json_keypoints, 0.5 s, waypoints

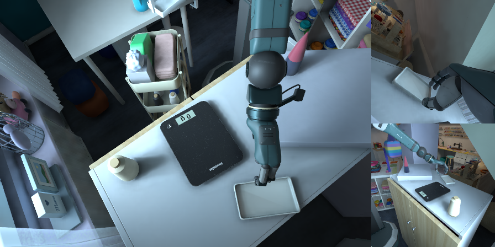R 532 631 1198, 21 19 -96, 53 80 28, 34, tips 15 22 125, 21 71 126, 4 71 125. Camera 685 659 1760, -11 -38 -92, -83 54 -12
{"arm": {"points": [507.1, 607.6, 1313.1, 518.1, 609.3, 1190.7, 546.8, 652.0, 1205.5], "thumb": [15.1, 22.4, 124.7], "index": [21.1, 70.8, 125.7], "middle": [4.2, 71.1, 125.4]}}

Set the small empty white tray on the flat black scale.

{"arm": {"points": [512.3, 631.6, 1288.2, 520.1, 630.0, 1165.5, 548.7, 673.3, 1178.4], "thumb": [15.1, 23.3, 124.4], "index": [21.1, 70.9, 125.7]}}
